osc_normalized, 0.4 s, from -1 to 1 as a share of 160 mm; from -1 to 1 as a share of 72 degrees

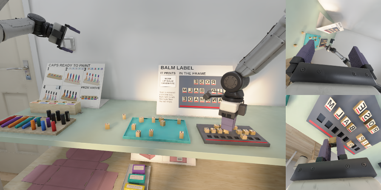R 210 -412 872, 0 0 -100, 94 -34 0, 19. L 223 327 1194, 62 -66 -42, 27 -32 91, 94. Base. Camera -434 -331 1151, 89 38 -27, 39 -92 0

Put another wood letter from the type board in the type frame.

[0.215, -0.449, -0.070, 0.000, 0.001, 0.398, 0.79, 0.000, 0.000, 0.000, 0.000, 0.000, 0.000, -1.00, 0.000, 0.000, 0.000]
